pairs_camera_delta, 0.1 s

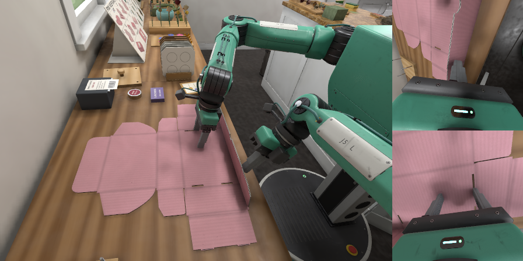R 9 18 720, -23 74 63, -15 -67 73, 75. L 136 99 571, -58 65 48, 80 36 48, 0. Base. Camera 1310, 5 -74 -67

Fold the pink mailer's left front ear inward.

R: position x=+2 y=+8 z=+10 rotation rx=+0.2 ry=+0.4 rz=-0.7 grip=+1 | L: position x=+28 y=+32 z=-15 rotation rx=+0.5 ry=-1.7 rz=+1.1 grip=+1 | base forward=+0 left=+0 turn_left=+0.0
